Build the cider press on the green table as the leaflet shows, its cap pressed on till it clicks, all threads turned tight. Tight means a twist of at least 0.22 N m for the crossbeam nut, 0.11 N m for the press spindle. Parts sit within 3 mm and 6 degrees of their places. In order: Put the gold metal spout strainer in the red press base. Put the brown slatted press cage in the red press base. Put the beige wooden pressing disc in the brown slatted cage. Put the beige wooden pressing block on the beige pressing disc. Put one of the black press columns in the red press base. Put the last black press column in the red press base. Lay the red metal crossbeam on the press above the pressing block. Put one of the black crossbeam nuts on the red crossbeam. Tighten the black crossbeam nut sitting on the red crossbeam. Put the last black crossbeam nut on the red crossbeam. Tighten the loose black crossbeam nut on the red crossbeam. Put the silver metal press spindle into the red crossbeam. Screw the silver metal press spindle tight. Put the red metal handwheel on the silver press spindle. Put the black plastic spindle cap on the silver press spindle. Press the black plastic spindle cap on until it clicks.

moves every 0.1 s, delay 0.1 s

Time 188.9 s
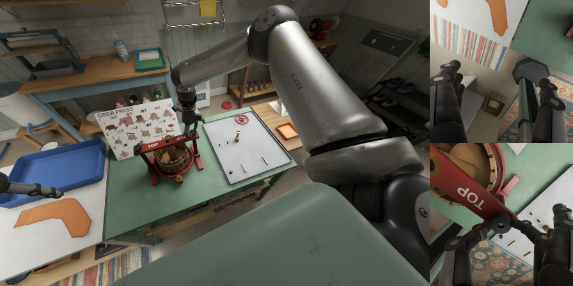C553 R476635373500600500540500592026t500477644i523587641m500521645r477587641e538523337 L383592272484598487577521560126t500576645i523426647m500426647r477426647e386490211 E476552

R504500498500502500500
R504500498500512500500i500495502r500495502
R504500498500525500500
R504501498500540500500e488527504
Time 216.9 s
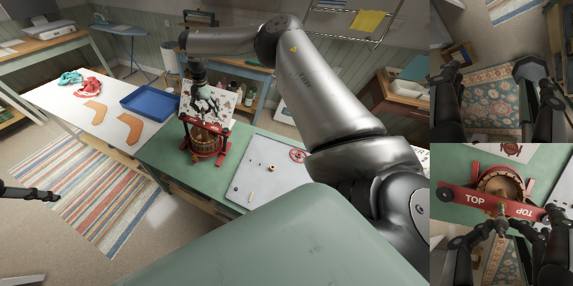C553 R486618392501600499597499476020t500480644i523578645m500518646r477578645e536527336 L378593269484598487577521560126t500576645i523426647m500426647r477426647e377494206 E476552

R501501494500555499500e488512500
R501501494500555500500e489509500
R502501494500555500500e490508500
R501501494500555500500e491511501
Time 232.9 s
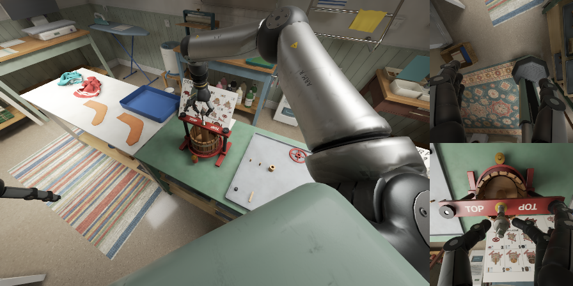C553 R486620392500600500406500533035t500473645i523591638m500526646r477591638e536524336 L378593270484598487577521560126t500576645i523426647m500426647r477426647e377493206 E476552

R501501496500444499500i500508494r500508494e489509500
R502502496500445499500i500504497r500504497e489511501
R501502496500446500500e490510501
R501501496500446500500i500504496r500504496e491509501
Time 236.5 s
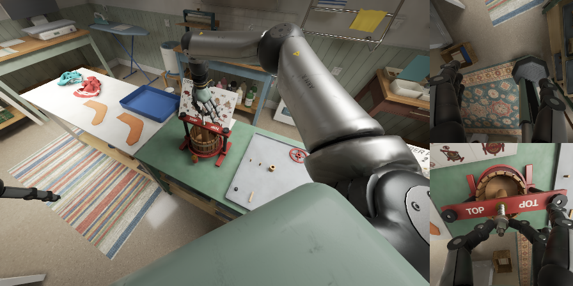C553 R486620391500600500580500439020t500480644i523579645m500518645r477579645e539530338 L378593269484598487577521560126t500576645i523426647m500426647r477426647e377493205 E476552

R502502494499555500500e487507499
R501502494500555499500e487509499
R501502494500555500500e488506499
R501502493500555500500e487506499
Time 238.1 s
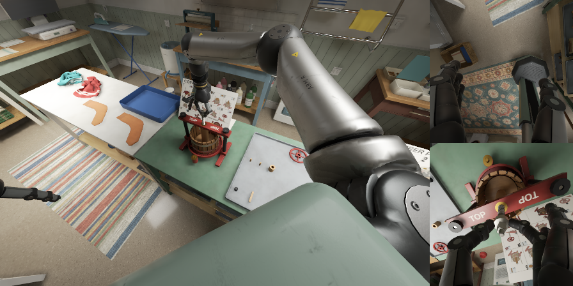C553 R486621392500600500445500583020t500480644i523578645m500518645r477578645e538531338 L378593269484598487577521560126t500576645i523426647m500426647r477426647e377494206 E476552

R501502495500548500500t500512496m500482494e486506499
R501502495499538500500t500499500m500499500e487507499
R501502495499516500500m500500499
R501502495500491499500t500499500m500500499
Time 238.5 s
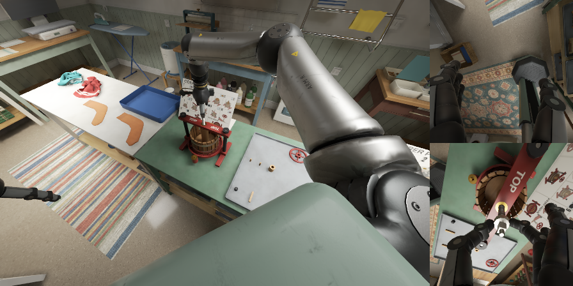C553 R486621392500600500495500600023t500479644i523578645m500520646r477578645e538530338 L378593270484598487577521560126t500576645i523426647m500426647r477426647e377494206 E476552

R501502496500469499500t500499500
R500501496500453500500t500498500m500499500
R500500495500446500500t500496500m500503500
R500500496500445500500t500496500
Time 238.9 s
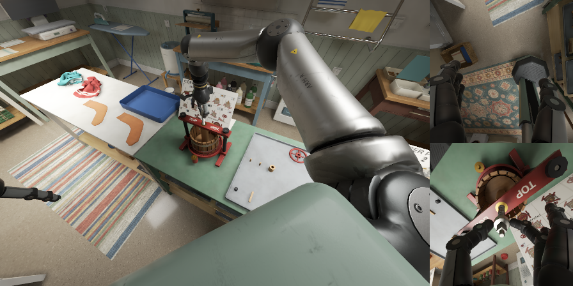C553 R486621391500600500436500577027t500477644i523578645m500522646r477578645e537527337 L378593270484598487577521560126t500576645i523426647m500426647r477426647e377494206 E476552

R500501496500445500500m500503500
R501501496500444500500i500509495r500509495e488505499
R501501496500444499500t500498500i500514492r500514492e489507499
R501502496500445499500i500517490m500501501r500517490e489510500
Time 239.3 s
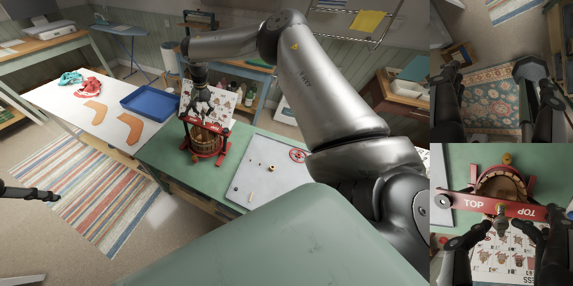C553 R486621392500600500401500513033t500474644i523582643m500525646r477582643e537525336 L378593270484598487577521560126t500576645i523426647m500426647r477426647e377494206 E476552

R501501496500445500500i500513491r500513491e489511501
R501501496500444500500i500511492r500511492e490510501
R501501496500444499500i500507494r500507494e489509500
R501501496500444499500i500505496r500505496e488509500
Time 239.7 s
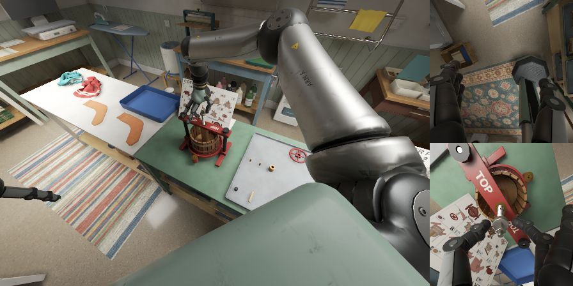C553 R486621391500600500433500426035t500473644i523601631m500526647r477601631e537524336 L378593270484598487577521560126t500576645i523426647m500426647r477426647e377493206 E476552

R501501496500445500500e489510501
R501501496500444500500i500503497r500503497e490510501
R501502496500445499500i500502498r500502498e489509500
R501501497500444499500e488510500
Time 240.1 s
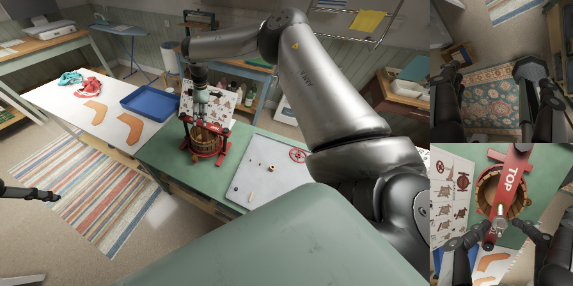C553 R486621391500600500501500400035t500473644i523601631m500526647r477601630e537524336 L378593270484598487577521560126t500576645i523426647m500426647r477426647e377494206 E476552

R501501497500444500500i500503497r500503497e489511501
R501501496500444500500t500499501i500502498r500502498e490510501
R501501496500444500500t500503501m500496500e490510501
R501501497500444500500t500506501m500492500e489509500
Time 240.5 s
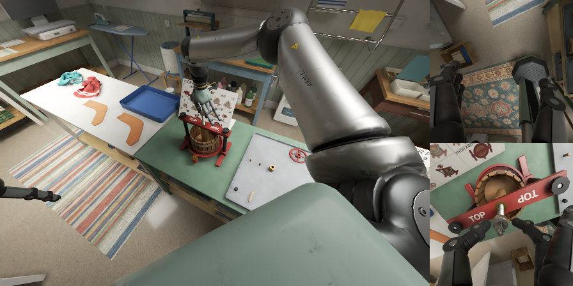C553 R486621391500600500577500436035t500472645i523600631m500526647r477600631e537524336 L378593270484598487577521560126t500576645i523426647m500426647r477426647e377494206 E476552

R501502496500452499500t500510500m500490500e489510500
R501501496500463499500t500506500m500495500e490513501
R501501496500478500500t500502499m500499499e491513502
R501501496500491500500t500511496i500501499m500482493r500501499
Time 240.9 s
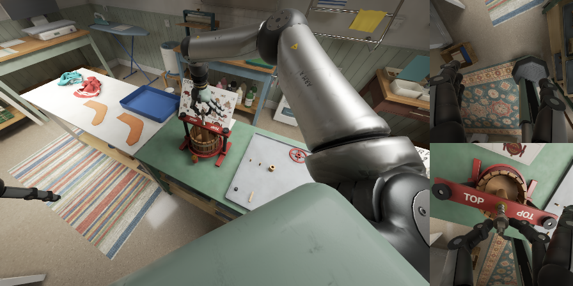C553 R486621391500600500600500497024t500478646i523600632m500520647r477600632e537525336 L378593270484598487577521560126t500576645i523426647m500426647r477426647e377493206 E476552

Rt500521491i500498501m500468484r500498501
Rt500527487i500495504m500461477r500495504
Ri500494504m500462478r500494504
Rt500527487i500496503m500462478r500496503
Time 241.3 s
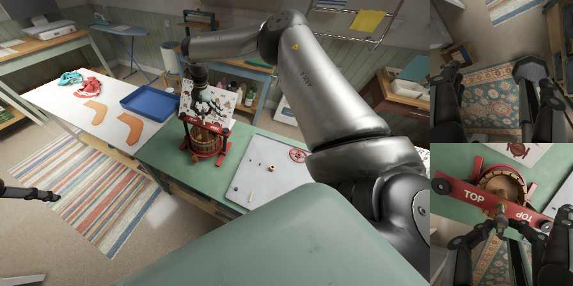C553 R486621391500600500600500499020t500479645i523594637m500517646r477594637e537525336 L378593270484598487577521560126t500576645i523426647m500426647r477426647e377493206 E476552

Ri500498502r500498502
R501500497500500500500
hold
Ri500499500r500499500
Ri500498501r500498501
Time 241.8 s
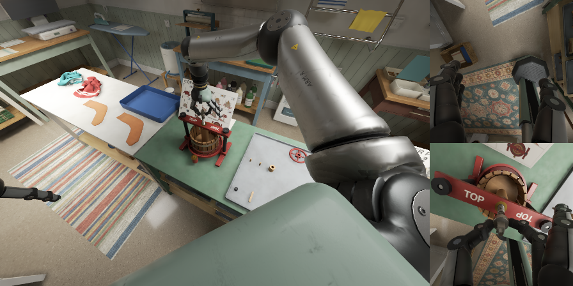C553 R486621391500600500600500499020t500479645i523589640m500517646r477589640e537525336 L378593270484598487577521560126t500576645i523426647m500426647r477426647e377494206 E476552

Ri500496502r500496502
R501500497500503500500t500529485i500495503m500458474r500495503
R501500497500513500500t500531484i500495503m500456471r500495503
R501500497500525500500t500532483i500495502r500495502
R501501496500540500500i500497501m500455470r500497501
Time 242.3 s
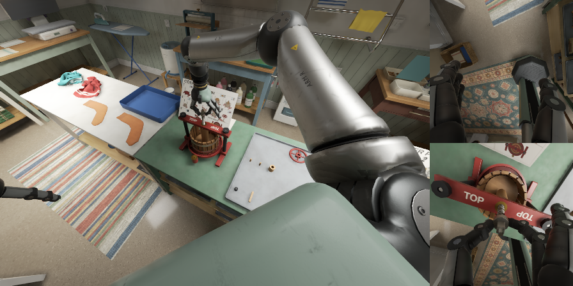C553 R486621391500600500599500486020t500479645i523584643m500517646r477584643e537526337 L378593270484598487577521560126t500576645i523426647m500426647r477426647e377493206 E476552

R501501496500551500500i500498501r500498501
R501501496500555500500i500496501r500496502e489517502
R502501496500555500500e488510500
R502500496500555500500e488510500
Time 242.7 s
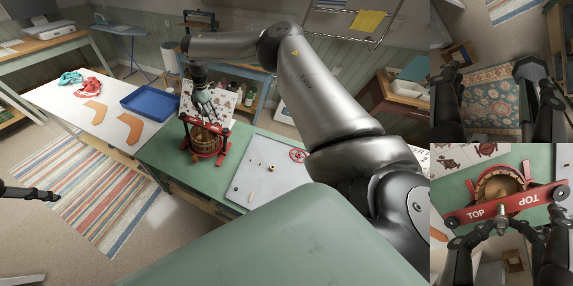C553 R486621391500600500570500429020t500480644i523580644m500517646r477580644e538530338 L378593270484598487577521560126t500576645i523426647m500426647r477426647e377493206 E476552

R502500496500556500500e488510500
R502501496500555500500e488506499
R502500495500555500500e487507499
R502500495500556500500e487510500
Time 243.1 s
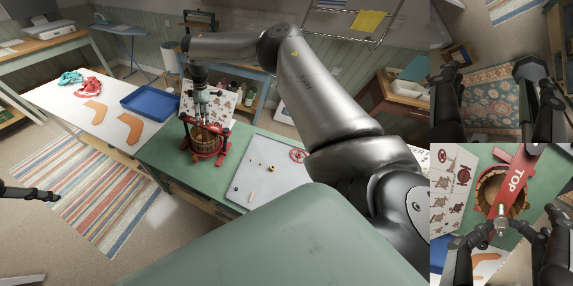C553 R486622391500600500495500400020t500480644i523577645m500517646r477578645e538530338 L378593270484598487577521560126t500576645i523426647m500426647r477426647e377493206 E476552

R502500495500556500500e487509500
R502500495500555500500e487506499
R502500494500555500500e486506499
R502500494500555499500e486508499
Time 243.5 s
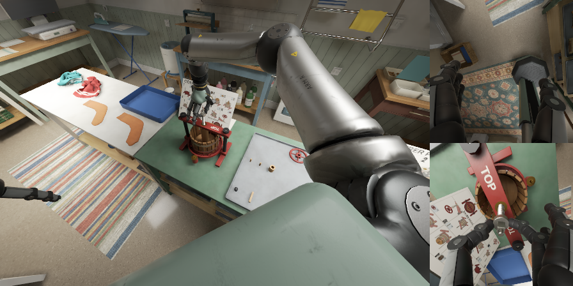C553 R486622392500600500422500437020t500480644i523577645m500517646r477578645e538530337 L378593269484598487577521560126t500576645i523426647m500426647r477426647e377493205 E476552

R501500494500552499500e486509499
R501500494500543500500e486507499
R501500494500531500500
R501500494499517500500
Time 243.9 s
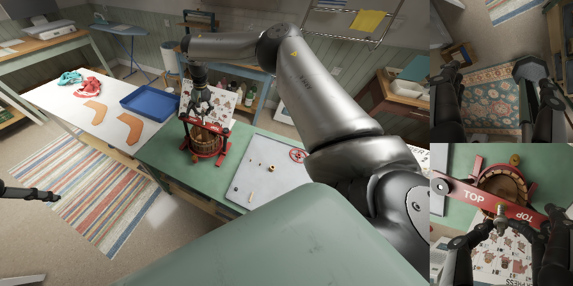C553 R486622392500600500401500512020t500480644i523577645m500517646r477578645e538530337 L378593269484598487577521560126t500576645i523426647m500426647r477426647e377493205 E476552

hold
hold
R501500492500501499500
R501500492500506499500
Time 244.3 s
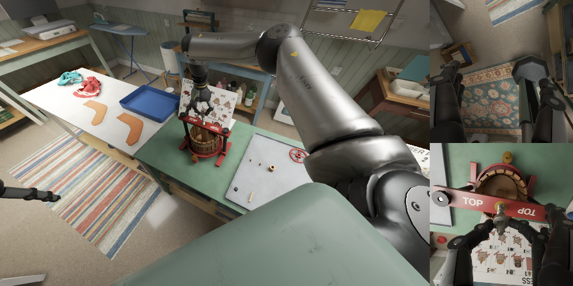C553 R486621392500600500402500521019t500480644i523577645m500517646r477578645e538531337 L378593269484598487577521560126t500576645i523426647m500426647r477426647e377494205 E476552

R501500492499512499500 L498500496
R500500492499514500500e485504498
R500500491499513500500
R499500491500509499500
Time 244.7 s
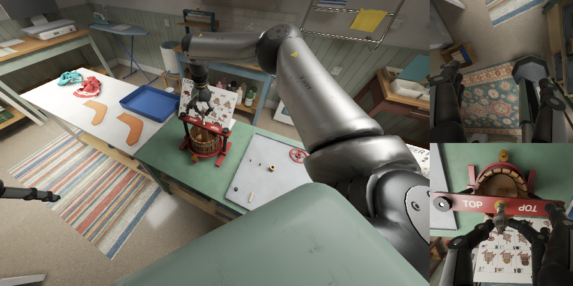C553 R486621392500600500406500534018t500480644i523577645m500517646r477578645e538530337 L378593269484598487577521560126t500576645i523426647m500426647r477426647e377493205 E476552

hold
R499500490
hold
Rt500523489m500464480
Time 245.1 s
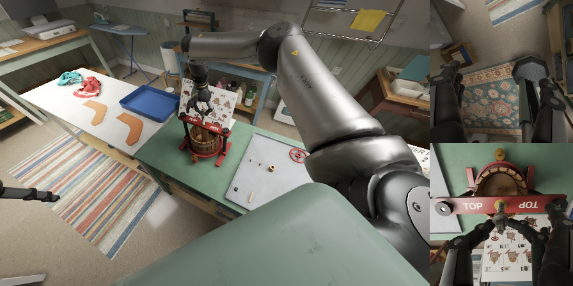C553 R486621392500600501409500541018t500481644i523577645m500517646r477578645e538530337 L378593269484598487577521560126t500576645i523426647m500426647r477426647e377494205 E476552

Rt500508497m500487495
Rt500499500m500500501
Rm500501500
hold
Rt500500499m500499499
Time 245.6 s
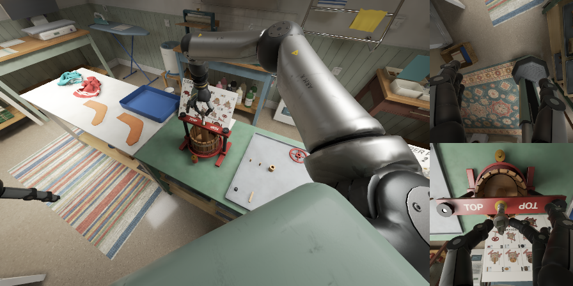C553 R486621392500600501409500542024t500478645i523577645m500520647r477578645e538530338 L378593269484598487577521560126t500576645i523426647m500426647r477426647e377494206 E476552

Rt500498500i500505498m500502499r500505498
R501503496499500500500t500496500m500503499
R501502496t500496500m500504499
Rm500502500r500501499
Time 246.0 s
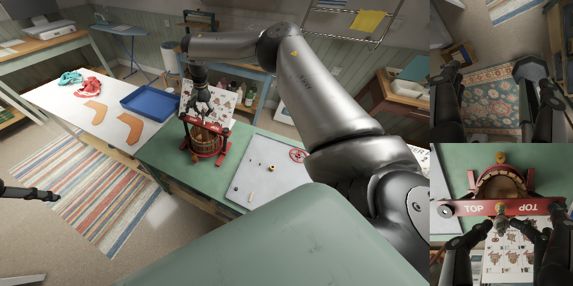C553 R486621392500600500409500541028t500476644i523581643m500522646r477582644e537530338 L378593270484598487577521560126t500576645i523426647m500426647r477426647e377493206 E476552

R501498495t500498500i500510494m500502500r500510494
R501487495t500495501i500513492m500505501r500512492
R502475495t500492501i500513492m500509501r500513491e487490495
R508469494t500489500i500509494m500511500r500511491e494483494
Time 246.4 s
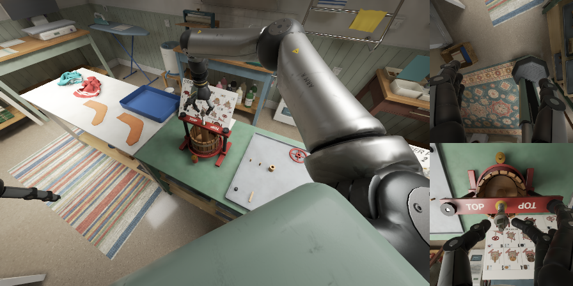C553 R486617392500600500409500541036t500472645i523591637m500526646r477591638e538528337 L378593270484598487577521560126t500576645i523426647m500426647r477426647e377493206 E476552

R518469493500499500500t500488500i500507495m500512500r500509493
R535479491500498500500t500487500i500506495m500512500
R549490490500497500500t500487500i500505496m500512500
R558499490499497499500m500509500r500502499
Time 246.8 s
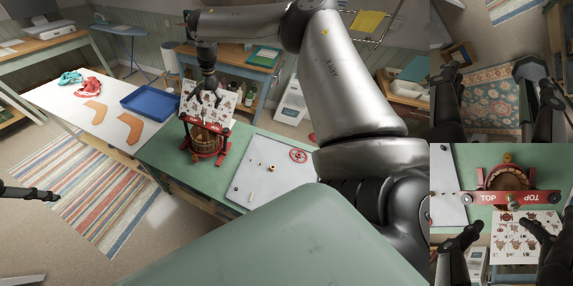C553 R497605390500600501408499539063t500459645i523600631m500540647r477601630e548519336 L378593270484598487577521560126t500576645i523426647m500426647r477426647e378493206 E476552

R558506490499497499500
R557513490500496500500e542507497
R555519489500496500500e539511496
R551524489500496499500t500499500e533515496
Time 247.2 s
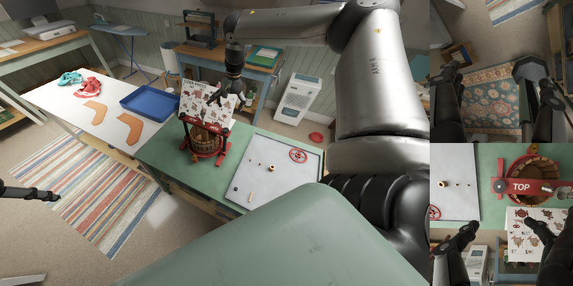C553 R525610386499600501406499533077t500452645i523602629m500547647r477603629e577519332 L378593270484598487577521560126t500576645i523426647m500426647r477426647e377494206 E476552

R550530490500495499500e531521496
R549532491500495500500
R550533491499495500500
R550533491499495499500
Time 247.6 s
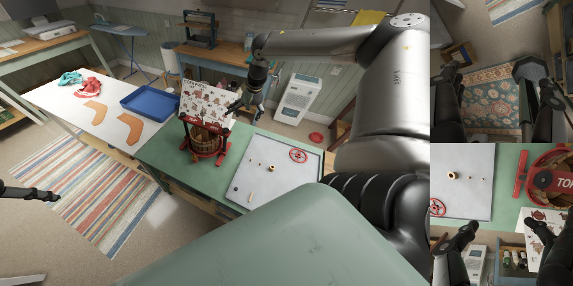C553 R544622384499600501404499527077t500451645i523602629m500547647r477603629e590525329 L377593270484598487577521560126t500576645i523426647m500426647r477426647e377494206 E476552

R548533491500495499500
R548533490501495500500e522525491
R548532490501495500500e520529491
R550533490500495499500e517529491
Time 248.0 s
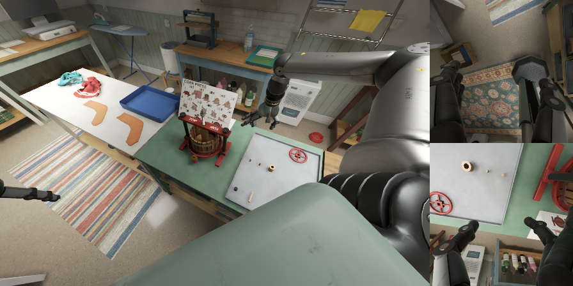C553 R566637381500600500402499519078t500451645i523602629m500547647r477603629e605535322 L377593270484598487577521560126t500576645i523426647m500426647r477426647e377494206 E476552

R549532491500495500500e511524493
R549533491500496500500e508521494
R549532491500496500500e505518496
R548532490500496499500e503518497 Le507494521
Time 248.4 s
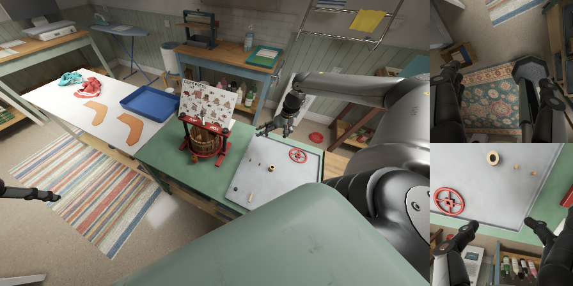C553 R588651378499600500401500511078t500451645i523602629m500547647r477603629e615546314 L377593270484598487577521560126t500576645i523426647m500426647r477426647e376494206 E476552

R548531490501496499500e500515501
R548532490501496500500
R548531491501496500500
R548531491500497500500
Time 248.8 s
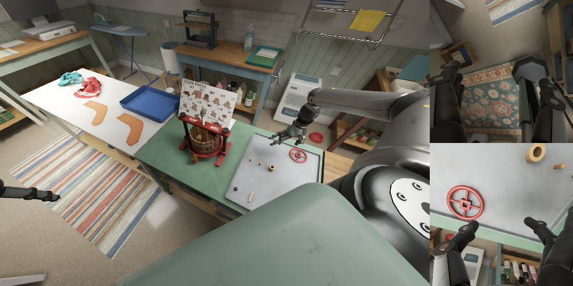C553 R610666375500600500400500505078t500451645i523602629m500547647r477603629e619552309 L377593270484598487577521560126t500576645i523426647m500426647r477426647e376494206 E476552

R545529491500497500500
R535523492
R525515493501499499500
R513507494
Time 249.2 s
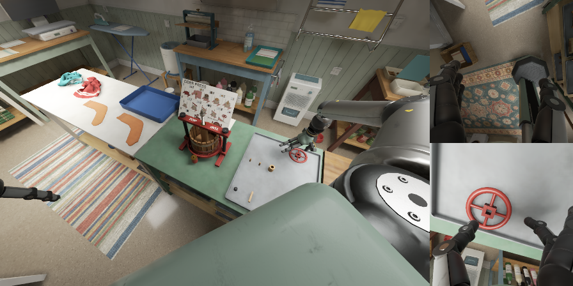C553 R628678372499600500400499501078t500451645i523602629m500547647r477603629e618556309 L377593270484598487577521560126t500576645i523426647m500426647r477426647e376494206 E476552

hold
R499499497
R499499497
R499501497
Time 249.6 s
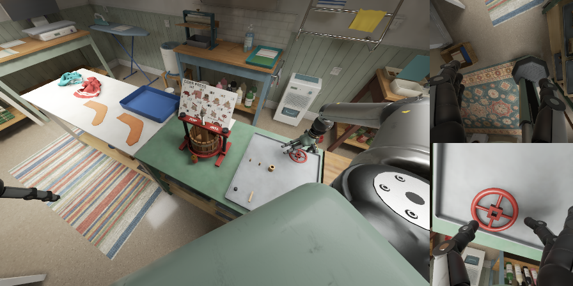C553 R630679372500600500400500501078t500451645i523602629m500547647r477603629e618557310 L377593270484598487577521560126t500576645i523426647m500426647r477426647e376494206 E476552

R498508498500500500500
R496516499
R497520499
R498520498t500501500m500498500
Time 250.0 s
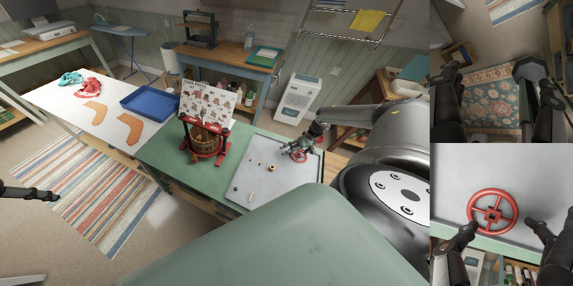C553 R629684373500600500400500500078t500451645i523602629m500547647r477603629e616559312 L377593270484598487577521560126t500576645i523426647m500426647r477426647e376494206 E476552

R499517497t500502500m500496500
R499513496t500507500i500497503m500489500r500497502
R500506496t500502500i500501500m500499500r500500499
Rt500505500i500499501m500492500r500499501
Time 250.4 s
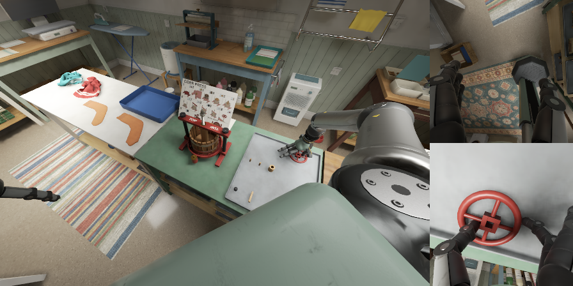C553 R629691373500600500400500500071t500454645i523602630m500542647r477601631e612565315 L377593270484598487577521560126t500576645i523426647m500426647r477426647e376494206 E476552

Rt500501500i500501499m500503500r500502498
Rt500503500i500500499m500491500r500500501
Rt500510500i500498502m500482498r500495504
Rt500515498i500495504m500474495r500494505
Ri500494505r500494505
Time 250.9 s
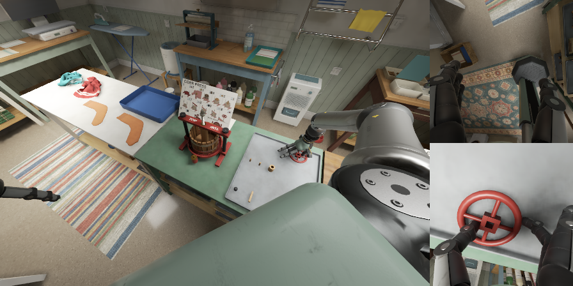C553 R629691373500600500400500500069t500454645i523598633m500541647r477600632e612565315 L377593270484598487577521560126t500576645i523426647m500426647r477426647e376494206 E476552

R500498496t500517498i500493505m500475495r500494505
R499496497i500493505r500493505
R499491497r500493505
R499486496i500495503r500493504
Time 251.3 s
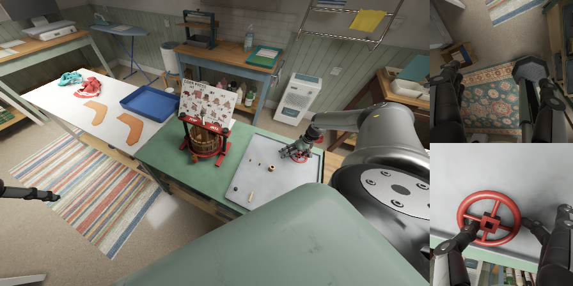C553 R629691373500600500400500500067t500455645i523592638m500540647r477593637e612565315 L377593270484598487577521560126t500576645i523426647m500426647r477426647e376494206 E476552

R499484496r500493504
R499484496i500496502r500493504
R500488496i500496502r500493504
Ri500496502
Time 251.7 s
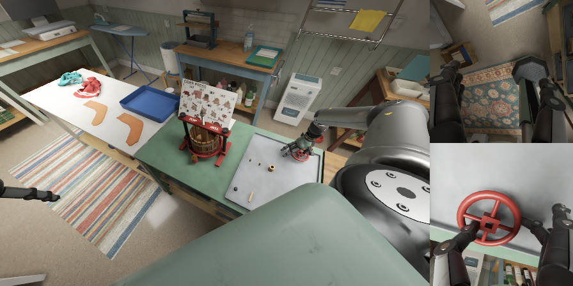C553 R629685373500600500400500500067t500455645i523586641m500540647r477585642e615561312 L377593270484598487577521560126t500576645i523426647m500426647r477426647e376494206 E476552

Ri500496502
hold
Ri500496502
R493493497
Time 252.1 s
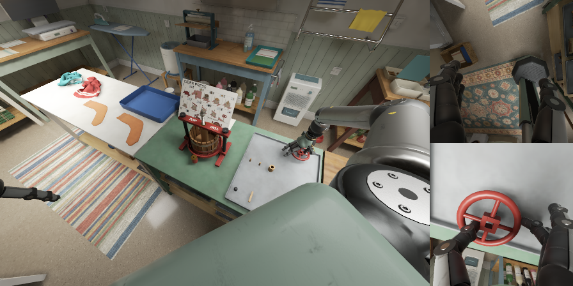C553 R629684373500600500400500500067t500455645i523582643m500540647r477580645e615560312 L377593270484598487577521560126t500576645i523426647m500426647r477426647e376494206 E476552

R482484499500499500500
R469475502
R456468503500498500500
R450465503
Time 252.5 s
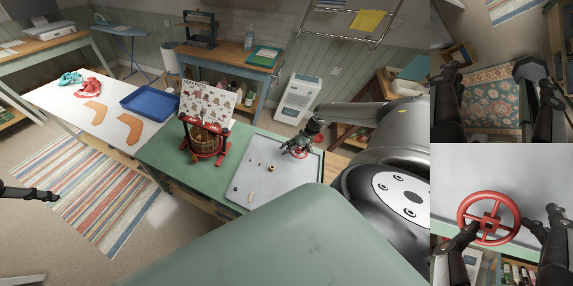C553 R621678374500600501400500499067t500455645i523579645m500540647r477580645e617557310 L377593270484598487577521560126t500576645i523426647m500426647r477426647e376494206 E476552

R449464503499498500500
R449464503499497500500
R448464504499497500500
R449464504499498500500
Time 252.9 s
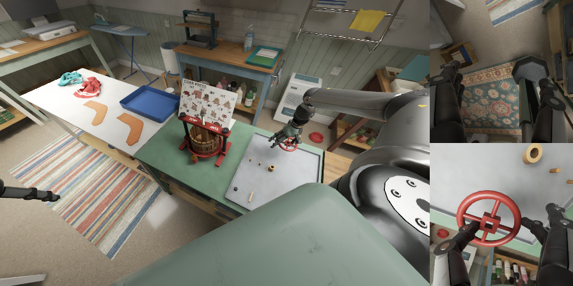C553 R600662377500600501400500495067t500455645i523579645m500540647r477580645e618552310 L377593270484598487577521560126t500576645i523426647m500426647r477426647e376494206 E476552

R448464504500497500500
R449465503500497500500
R448464503499497500500
R447463504499496500500e465480529
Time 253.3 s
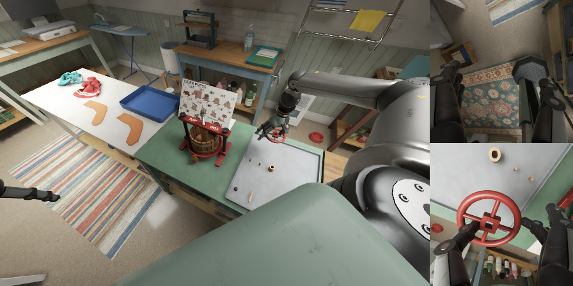C553 R578647380500600501400500491067t500455645i523579645m500540647r477580645e613548316 L377593270484598487577521560126t500576645i523426647m500426647r477426647e376494206 E476552

R447464504499496500500e460471529
R448463505500497500500e459471526
R448463504500497500500e456473524
R448464503500496500500e454473521
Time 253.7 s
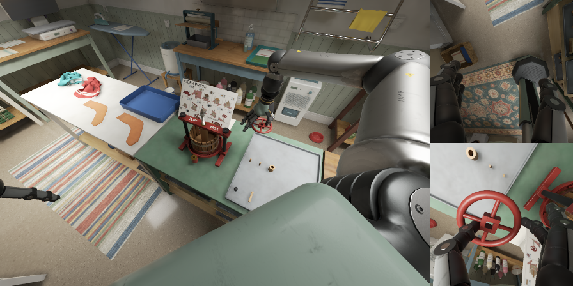C553 R555631383500600500401500486067t500455645i523579645m500540647r477580645e601537325 L377593270484598487577521560126t500576645i523426647m500426647r477426647e377494206 E476552

R449464503500497500500e451472518
R448465503500497500500e447476517
R446468503499497500500e443478514
R443473504499497500500e439482512
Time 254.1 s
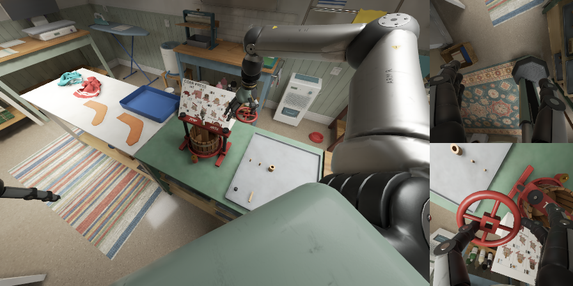C553 R533615385500600500402500481067t500455645i523579645m500540647r477580645e584524331 L377593270484598487577521560126t500576645i523426647m500426647r477426647e377494206 E476552

R441480505500497500500e438491510
R440488504500497500500e434498508
R440494504500497500500e429501504
R439499504500498500500e424507500
